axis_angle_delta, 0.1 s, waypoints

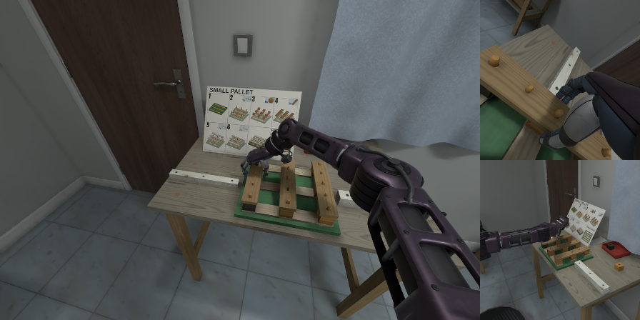R 614 -54 56, 0 0 -100, 20 98 0, 54, tips 13 6 105, 20 73 105, 5 72 105, -8 34 55, -18 33 50. Base. Camera 138 -1 491, 79 0 -62, 0 -100 0

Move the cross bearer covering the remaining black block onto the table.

position: 0.0 0.1 0.0; rotation: -0.12 0.99 0.00 0.4; gripper: 5.1; thumb: 0.0 0.1 0.0; index: 0.0 -0.1 0.0; middle: 0.0 -0.1 0.0; ring: 0.0 0.0 -0.1; little: 0.0 0.0 0.0
base: 0.0 0.0 0.0
